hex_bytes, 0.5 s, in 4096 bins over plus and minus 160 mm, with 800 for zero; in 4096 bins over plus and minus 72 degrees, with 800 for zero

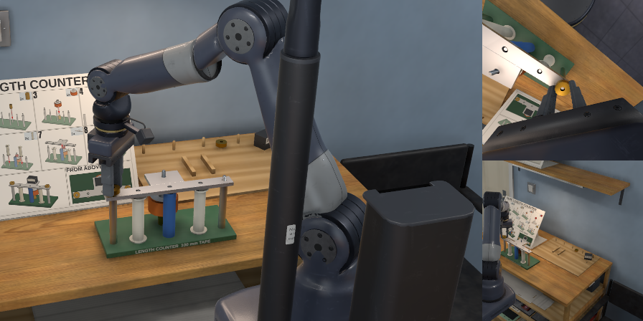R -208 796 1394, 0 100 0, -30 0 -95, 28. Base. Camera 1805, 3 46 89, 100 -6 0

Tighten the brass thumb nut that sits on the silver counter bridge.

8008008008008008079BB800800800
